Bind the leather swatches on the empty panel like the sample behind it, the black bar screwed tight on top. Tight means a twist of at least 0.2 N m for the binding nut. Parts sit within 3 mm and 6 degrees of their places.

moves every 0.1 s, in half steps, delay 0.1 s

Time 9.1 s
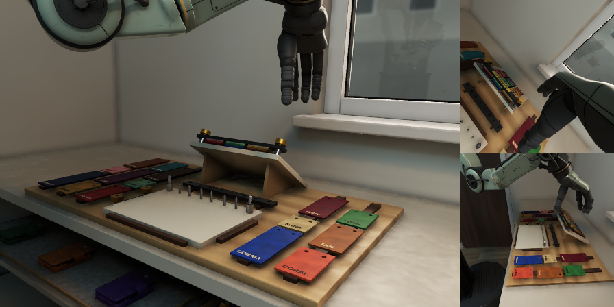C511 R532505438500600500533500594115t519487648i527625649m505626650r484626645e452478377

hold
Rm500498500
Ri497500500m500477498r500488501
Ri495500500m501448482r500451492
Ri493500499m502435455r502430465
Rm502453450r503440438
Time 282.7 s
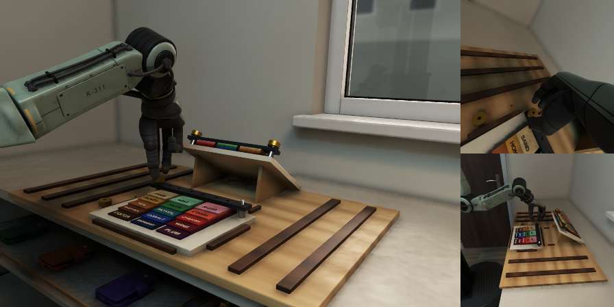C511 R463546448501600500498500600032t519530649i531582650m508582650r487548580e405514363

hold
hold
hold
R503506500
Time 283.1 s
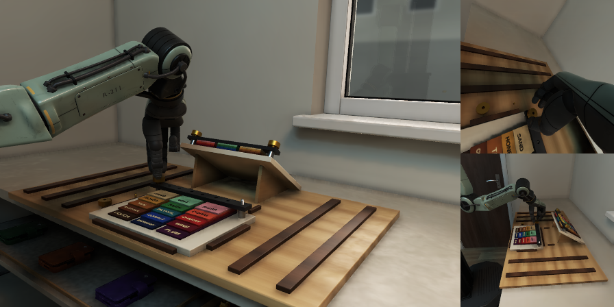C511 R463545448500600501484499599032t519530649i531582650m508582650r487548580e409513366

R507512498t500501500m500499499
R506514500t500503499m500498499
R501514499t501508499i500498500m500496499r500500498
R499514499t500501500m500499500r500500501
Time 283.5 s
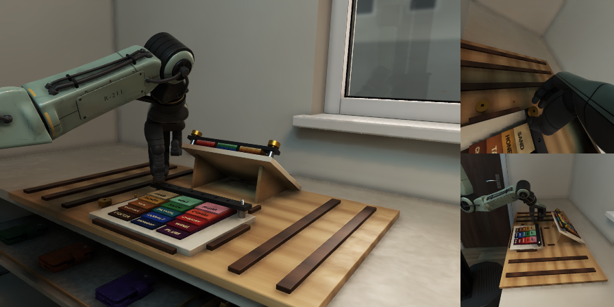C511 R464548448500600501484499599030t519532648i531582650m508581649r487548580e409513366

R500510500t500505500i500498500m500498500r500500499
R501506501t501514496i499493498m500493498r500500497
Rt503526491i498487496m500488495
Rm500489496r500500496
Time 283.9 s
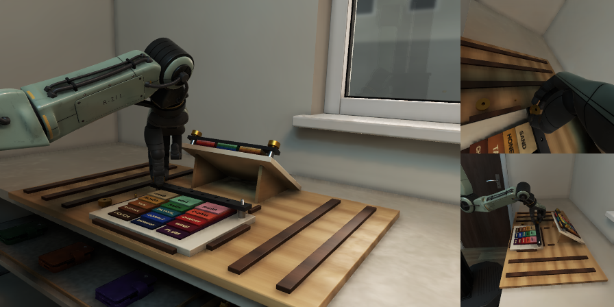C511 R464550447500600500484500599018t520538647i530577649m508575648r487549577e409513366

Rt502525491i499489497m499490496r500500497
R497500503t503527489i499487496m499489496r500500497
Rt503529489i498486496m499488496r500501497
Rt503530488i498486496r500501497
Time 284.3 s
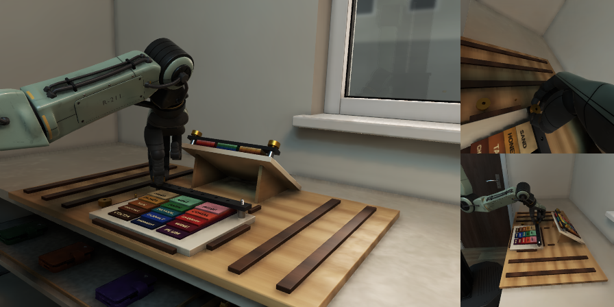C511 R464550447500600500485500599015t520540647i531575648m507574648r487549573e409513366

Rm500488495r500501497
hold
Rr500501497
hold
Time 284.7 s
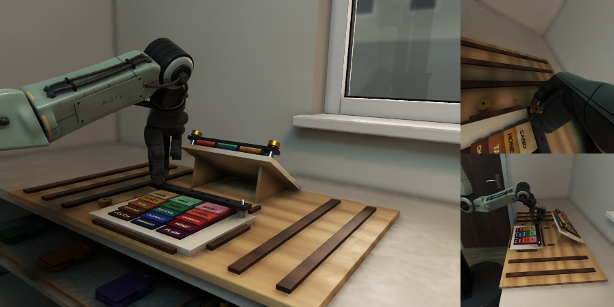C511 R464550447500600501485500599015t520540647i530575649m508573648r487550570e409513366

hold
R499500501500508500500r500501499
R499500501500516500500
R496500502500524500500
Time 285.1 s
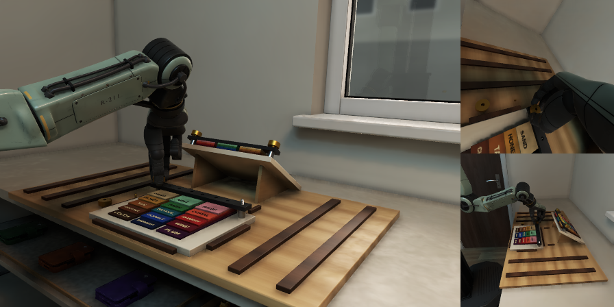C511 R464550447500600500489500599015t520540647i531575649m508573648r487551568e408513365

R496500502500532500500
R496500502500536500500
R496500502500538500500
R499500501500538500500t509530488
